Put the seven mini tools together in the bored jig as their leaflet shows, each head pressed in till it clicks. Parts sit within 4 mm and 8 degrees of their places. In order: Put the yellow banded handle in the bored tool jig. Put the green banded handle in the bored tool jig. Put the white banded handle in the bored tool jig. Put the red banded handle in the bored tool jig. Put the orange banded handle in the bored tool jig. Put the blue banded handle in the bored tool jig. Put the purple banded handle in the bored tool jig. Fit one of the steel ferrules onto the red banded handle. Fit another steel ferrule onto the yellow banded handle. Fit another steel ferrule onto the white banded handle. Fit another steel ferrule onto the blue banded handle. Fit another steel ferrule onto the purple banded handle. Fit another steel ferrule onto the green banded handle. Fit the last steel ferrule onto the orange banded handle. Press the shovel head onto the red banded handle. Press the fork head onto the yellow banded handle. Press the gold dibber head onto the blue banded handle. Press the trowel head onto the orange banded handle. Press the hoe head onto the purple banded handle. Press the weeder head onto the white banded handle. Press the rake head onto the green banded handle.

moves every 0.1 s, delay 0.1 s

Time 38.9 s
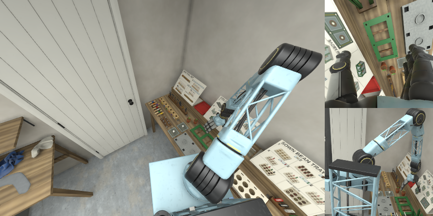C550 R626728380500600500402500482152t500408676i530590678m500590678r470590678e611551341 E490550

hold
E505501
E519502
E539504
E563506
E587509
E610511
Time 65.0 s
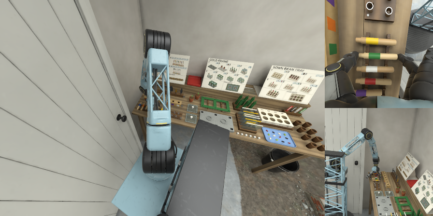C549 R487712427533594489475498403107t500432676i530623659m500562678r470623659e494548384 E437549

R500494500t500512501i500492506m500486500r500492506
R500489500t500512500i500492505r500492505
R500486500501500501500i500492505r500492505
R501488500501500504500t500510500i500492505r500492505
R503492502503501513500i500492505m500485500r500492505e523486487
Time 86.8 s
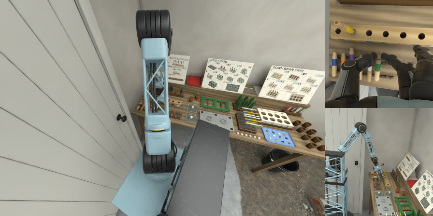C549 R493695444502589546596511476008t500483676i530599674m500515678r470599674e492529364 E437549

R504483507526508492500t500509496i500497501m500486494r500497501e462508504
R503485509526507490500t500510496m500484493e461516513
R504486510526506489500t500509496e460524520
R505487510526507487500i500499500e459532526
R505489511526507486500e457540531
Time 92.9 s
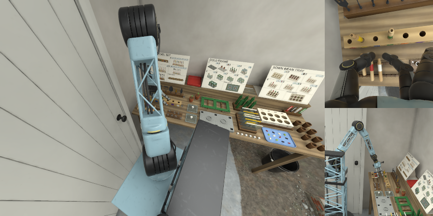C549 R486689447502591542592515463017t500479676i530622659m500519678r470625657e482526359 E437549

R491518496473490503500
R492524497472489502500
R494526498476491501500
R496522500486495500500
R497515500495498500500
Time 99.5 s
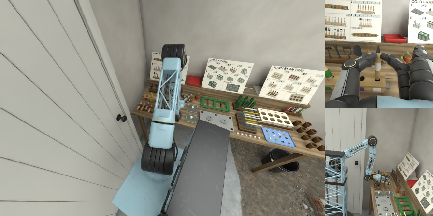C549 R544682448527504596596501473007t500483676i530603673m500513678r470599675e516564394 E437549

R500515500
R500516500
R500517499
R500513499
R500509500
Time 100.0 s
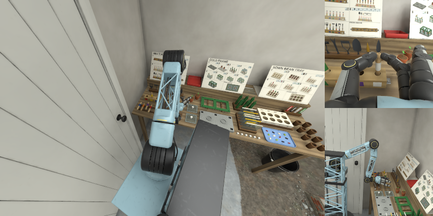C549 R544691448527504596596501473007t500483676i530603673m500513678r470599675e517573399 E437549

R500504500
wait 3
Rt500505498i500503498m500492497
Rt500501500i500501500m500499500
Rt500499500m500501500
hold
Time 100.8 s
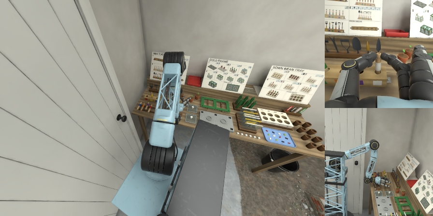C549 R544692448527504596596501473008t500483676i530602674m500514678r470599675e517576400 E437549

Rt500499500i500501500m500500499
Rt500499500m500501500r500502499
Rt500495500i500503498m500506500r500505497
Rt500493500i500509494m500508500r500513492
Rt500493500i500516489m500506500r500514491
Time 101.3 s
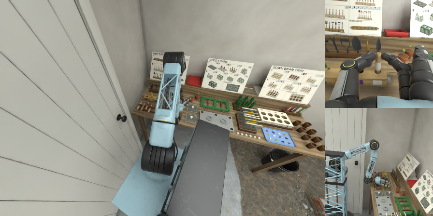C549 R544692448527504596596501473014t500480676i530603673m500517678r470601674e517576400 E437549

Rt500497500i500512491m500502500r500514490
Rr500512491
Rt500501500i500505496r500510492
R500496500t500502499i500512490m500498499r500507494
R500489500t500505499i500510492m500493498r500502498
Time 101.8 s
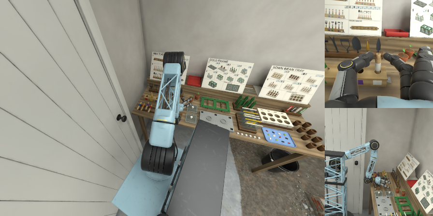C549 R544692448527504596596501473024t500475676i530613667m500522678r470621660e517576400 E437549

R495484500496500501500t500501500i500508493m500498500r500501498e487474488
R486482500490500504500t500504499i500503497m500495499r500500499e471457480
R477484500485499507500t500499500i500503497m500502501r500505496e458447472
R470488499482499508500i500504496r500505496e449445466
R466491499481499509500t500499501m500503501e448447460
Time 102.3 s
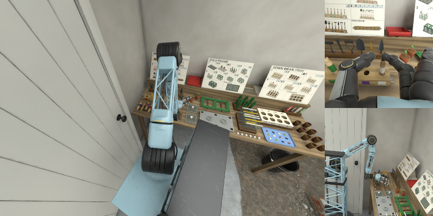C549 R539686448525517595596504474016t500478675i530621661m500518677r470620662e507559392 E437549

R464493499480499509500e461449455
R464496500479498509500e485451453
R465498500478498508500e498457454
R465499500478498508500
R464500500478499508500
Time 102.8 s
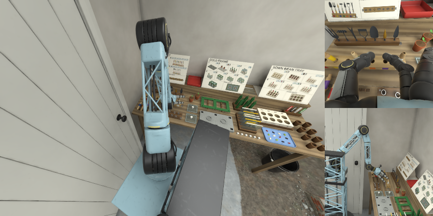C549 R520684447517553583596510474020t500477676i530621660m500520678r470624657e491535371 E437549

R465501500478499508500
R466503501478498507500
R465504502477498507500
R465506502476498506500
R466507502476498506500
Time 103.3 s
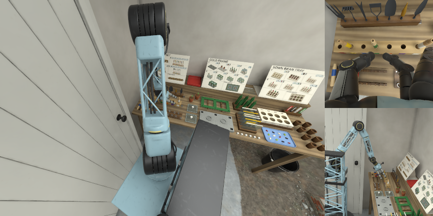C549 R501686447506582557595513471020t500477676i530621660m500520678r470625657e490525358 E437549

R464511503475497505500
R463514503474497504500
R463519503474497504500e499526534
R465525502475497503500e498533540
R472528502480497502500
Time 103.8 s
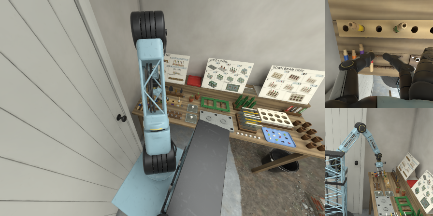C549 R481692446497599515595507470020t500477676i530621660m500520678r470625657e489532367 E437549

R483524502488498501500
R493516500495499501500
R499508500
R499505501
R499503500500500500500
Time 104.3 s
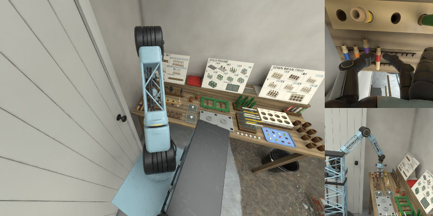C549 R473702447496600494596503472020t500477676i530621660m500520678r470625657e486543379 E437549

hold
hold
hold
R501506500
R501512500
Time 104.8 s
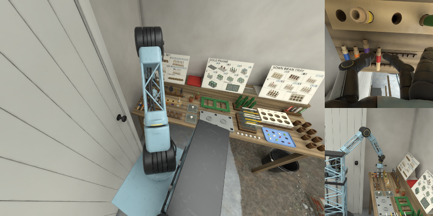C549 R473703447496600494596503472020t500477676i530621660m500520678r470625657e486544379 E437549

R501516500
R500517500
R500514500
R500510500t500503500i500503497m500498500
R500506500t500506500m500495500
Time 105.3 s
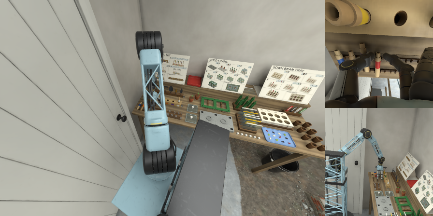C549 R473711447496600494596502472020t500477676i530621660m500520678r470625657e486548383 E437549

R500503500
Rt500506500m500495500
R500501500t500501500m500495500
Rt500502499m500499499
Rt500506498i500503497m500493497r500499501
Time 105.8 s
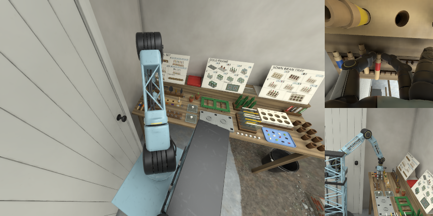C549 R473712447496600494596503472010t500482677i530620661m500515679r470625657e486549384 E437549

Rt500510496i500499501m500488495r500495504
Rt500512495i500495504m500484493r500492507
Ri500493505r500493506
Ri500493505r500492506
R500499499i500492505m500485494r500491506
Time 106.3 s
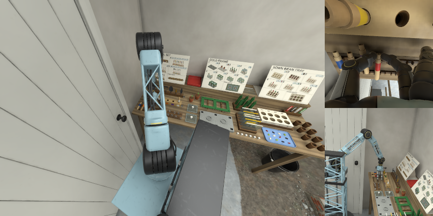C549 R473713447496600494596503472007t500483676i530614666m500514677r470617663e486550384 E437549

R500494499i500492505r500493505
R500487500501499500500i500492505r500492505
R500481500505496499500i500492504r500492505
R499477500511492498500
R497472502519486497500i500495502r500495503
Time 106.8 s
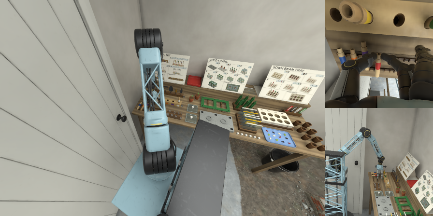C549 R473707447497600499597503476007t500484676i530602673m500514677r470604672e485546381 E437549

R496468504526480496500i500494503r500496502
R495469506529479498500
R494473509529479500500
R496477512528479503500r500498501e523487487
R494480513527479506500e532495497
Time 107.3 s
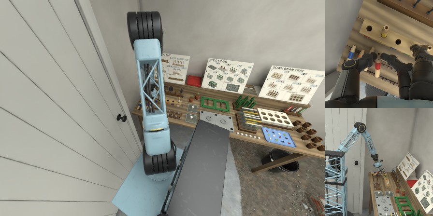C549 R470691452492589544599502514007t500484676i530595676m500514677r470600675e485530365 E437549

R493481514526479508500e535503506
R493483516525481510500e537511514
R493485517524482513500e540519522
R493487519524482516500e544529530
R493487521524481518500
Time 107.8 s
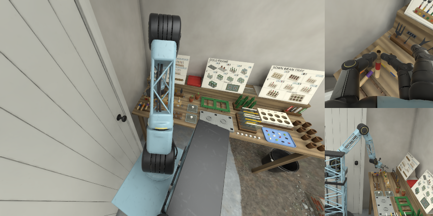C549 R466681461459558570587503549007t500484676i530595677m500514678r470598675e502533368 E437549

R493489522523481519500
R492491522522481518500
R494494518518485515500
R496496512511491509500
R498497507506496505500
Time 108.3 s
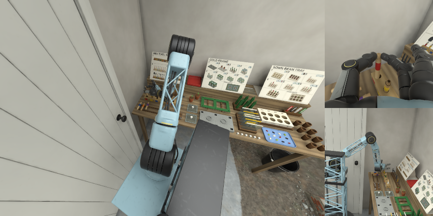C549 R460675471427517566567501574007t500484676i530595677m500514678r470598675e522554385 E437549

R499498504
R500501503
hold
R499499500501500500500
hold
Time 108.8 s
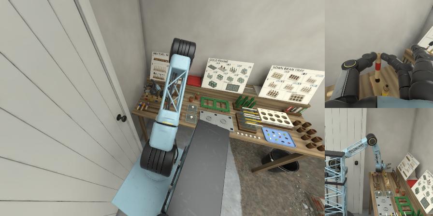C549 R460674473425513565565501576007t500484676i530595677m500514678r470598675e524558388 E437549

hold
R500500500
hold
R500506500501500501500
R501518501503500503500
R501523501503500503500
R501519500
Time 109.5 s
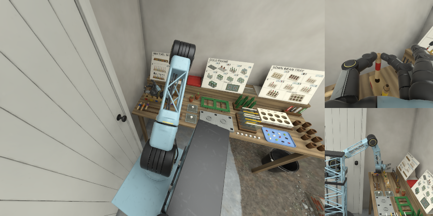C549 R460677473425510565565500576007t500484676i530595677m500514678r470598675e526562391 E437549

R500513499
R500513499
R500516501
R500518500
R500515499
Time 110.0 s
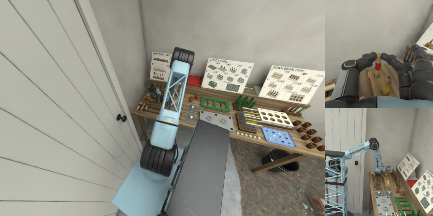C549 R460687473424508565565500576007t500484676i530595677m500514678r470598675e527571395 E437549

R500511500
R500506500
hold
hold
hold
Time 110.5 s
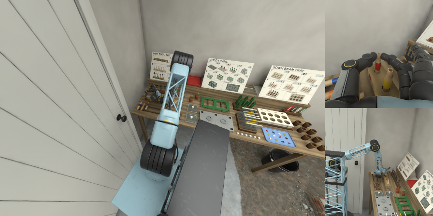C549 R460692473424508565565500576007t500484676i530595677m500514678r470598675e527576398 E437549

hold
Rt500508497m500488495r500499500
Rt500503499m500496499
Rt500499500m500501500r500501500
Rr500501500
Rt500499500
Rt500499500m500500499
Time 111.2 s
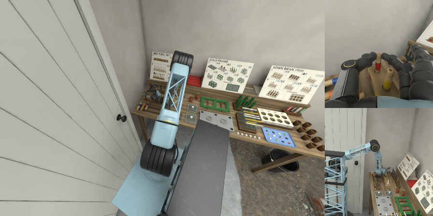C549 R460692473424508565565500576011t500482676i530595677m500516678r470599675e527576398 E437549

Rt500497500m500503500
Rt500493500i500510495m500506500r500509495
Rt500494500i500517491r500514491
Rt500496500i500519489r500515491
R500499500t500501500i500521484m500499500r500519485
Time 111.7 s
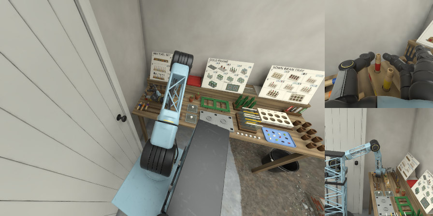C549 R460692473424508565565500576022t500476676i530607670m500521678r470608670e527576398 E437549

R500493500t500505499i500514489m500495499r500513490
R500486499499500499500t500502500i500509492m500499500r500509492
R500482497492503496500t500502499m500498499r500503497e499467482
R500482495484506492500t500500501m500500501r500501499e492452473
R500485491480508490500t500500501i500501499r500501499
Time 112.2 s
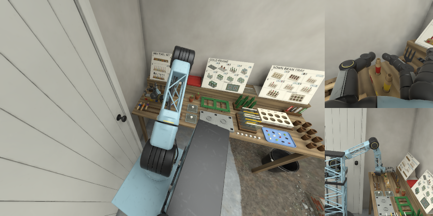C549 R460686472427516566568503574017t500479675i530624657m500519677r470624658e527568394 E437549

R500490488477510489500
R501494486476512489500
R502497486476515488500
R500501486475517488500
R499505486475518488500
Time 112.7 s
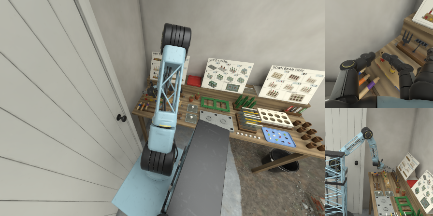C549 R462684466449556565584516552017t500479677i530624657m500519678r470624657e514542377 E437549

R500507488477519489500
R501509489478520489500
R499510490480520490500
R499511492484518491500
R499511494486516492500
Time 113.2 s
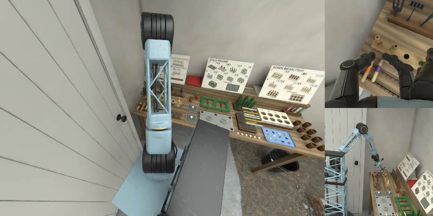C549 R463689459481585549598515513017t500479677i530624657m500519678r470625657e495532367 E437549

R499511496487516492500e459506502
R500515496487518491500
R500522496485520490500
R498524497487518492500
R499520499492510495500
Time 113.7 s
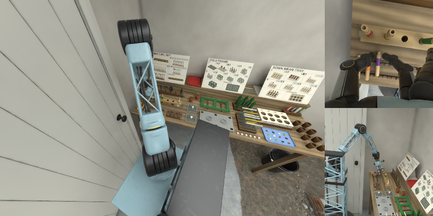C549 R463698456506596528598500478017t500479677i530624657m500519678r470625657e475536370 E437549

R500514499496503497500
R501507500
R500504501
R500502500
hold
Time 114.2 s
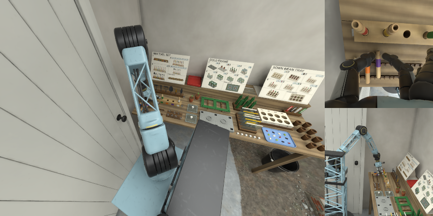C549 R463703455511597522596495473017t500479677i530624657m500519678r470625657e469542374 E437549

hold
R500505501500500499500
R500511501
R499517501499500498500
R500518500
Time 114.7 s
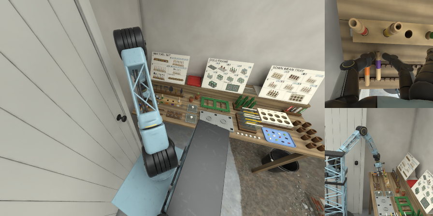C549 R463706456512597522596494473017t500479677i530624657m500519678r470625657e467544375 E437549

R500515500
R500510500t500503500m500498500
R500505500t500507500m500494500
R499503500
Rt500507499m500494499
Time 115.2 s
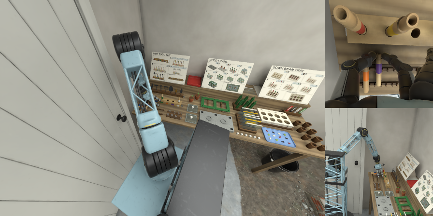C549 R463712456514597521596492473011t500482677i530624657m500516679r470625657e464549379 E437549

Rt500504498i500500501m500495497r500499501
Rt500507497i500497503m500488495r500495504
Rt500510495i500493506m500483492r500493506
Ri500493506m500483492r500492506
Rt500511496i500492506m500482493r500492506
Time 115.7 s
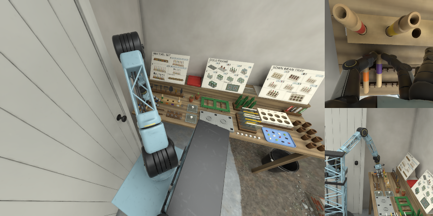C549 R463713456514597521596493473007t500485676i530620661m500515678r470619661e463549379 E437549

Ri500492506r500492506
Ri500492506m500483493r500492505
R500499500i500492505r500492505
R500494500i500492505r500492505
R501488500501501500500i500492505r500492505
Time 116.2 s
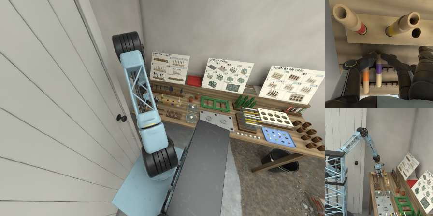C549 R463712456514597521596493472007t500485676i530609669m500515678r470607669e463549379 E437549

R503480500504502504500i500492505r500492504e513484489
R506474499508503508500t500509496i500492504m500488495r500491504e523476484
R517469497515506513500i500495502
R526466495521509515500t500499501i500524483m500505503r500526483
R531470495523511513500t500502501m500501503
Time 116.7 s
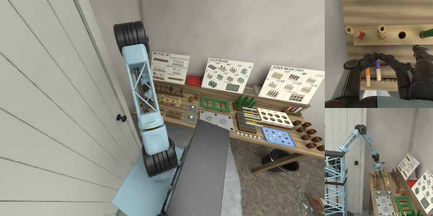C549 R468699456502593537593511466000t500489675i530599674m500508675r470597675e471539371 E437549

R533476496524512510500m500500502e493486481
R533481497524512505500m500496500e484496489
R535483496524512499500t500504498i500501499m500494497r500501499e475504495
R524489497517509496500t500504499i500494505m500495498r500494505e477507500
R511496499i500493506m500495498r500493506e486505501
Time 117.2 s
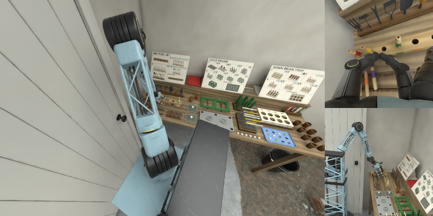C549 R485687454504570571583537459000t500489676i530623658m500509678r470623658e468532362 E437549

Ri500492506r500492506
Ri500493505r500493505
Ri500494504r500494504
R500500500500500500500t500503498i500496503
Rm500496498
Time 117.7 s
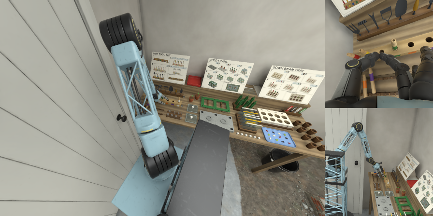C549 R486686454507568573583537458000t500490676i530613666m500509678r470612666e465533362 E437549

hold
Rr500499501
Rt500502499
hold
Rt500498499i500503498m500500499r500503498
Rt500491500i500509493m500507500r500509493
Rt500487500i500513490m500512501r500513490
Rm500511501
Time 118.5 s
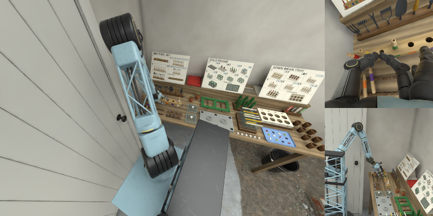C549 R486686454507568573583537458000t500487675i530614665m500511677r470614665e465533362 E437549

Ri500506495r500506495
Rm500502500
Rt500499500
R499499500t500502500m500498500
R496497500497499501500i500499501m500496499r500499501
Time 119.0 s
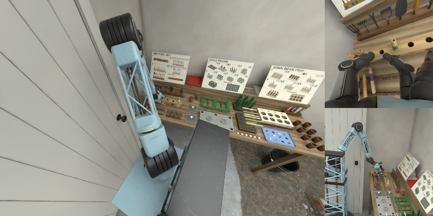C549 R486686454507568573583537458021t500476676i530625657m500521678r470625657e465533362 E437549

R490496501492497502500t500506498i500495504m500490497r500495504
R481500502485493501500t500501500i500500499m500499500r500500499
R472504503479490499500i500501499m500502501r500501499
R469510504476489495500
R469514504476488491500
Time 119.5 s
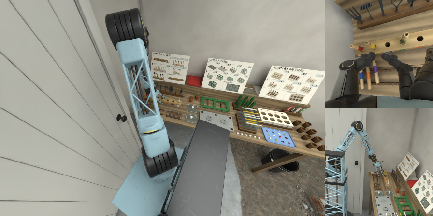C549 R476687455500583556587527459015t500479675i530624657m500518678r470624657e471529360 E437549

R470520503477487488500
R474526503479488486500m500501500
R480528502483491488500e477529525
R488523501490496493500e486522519
R496514500496499497500
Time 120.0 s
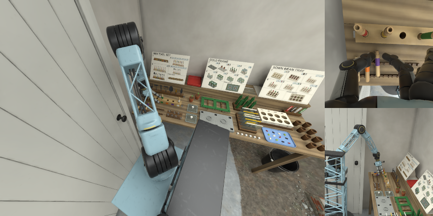C549 R464700455512597523596494473017t500479676i530624657m500519678r470624657e465540370 E437549

R499507500
R499503500
R500501500
hold
hold
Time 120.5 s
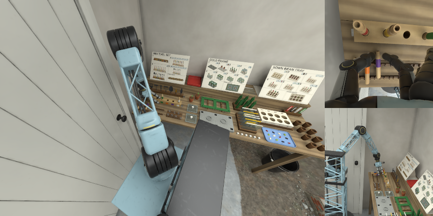C549 R463703456514597521596492473017t500479676i530624657m500519678r470624657e462543373 E437549

R500505500
R501511500
R500517500
R500518500
R500514500
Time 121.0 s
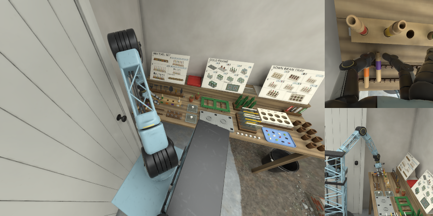C549 R463708456514597521596492473017t500479676i530624657m500519678r470624657e461546375 E437549

R500510500t500501500m500498500
R500505500t500504500m500495500
R500503500m500495500
Rt500504500m500495500
Rt500499500m500499499
